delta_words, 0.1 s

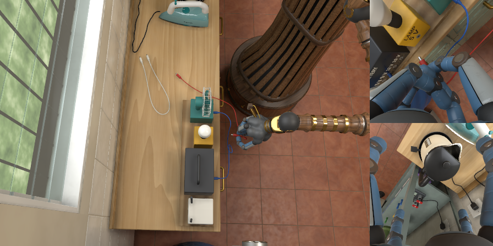R 84 1214 1317, -4 100 -3, -99 -4 13, 195, tips 0 -110 179, 109 0 179, 0 109 179, -109 0 179. L 258 1436 410, -57 82 7, 11 0 99, 5, tips 0 2 162, -26 0 111, 0 -23 164, 16 0 142. Base. Camera 1560, 1 95 31, 100 -1 0

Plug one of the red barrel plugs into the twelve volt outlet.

R tipaway 0 L down 1 near 4 tipnear 1 close 5t500488487i500500504m500517487r506500491 B500500500
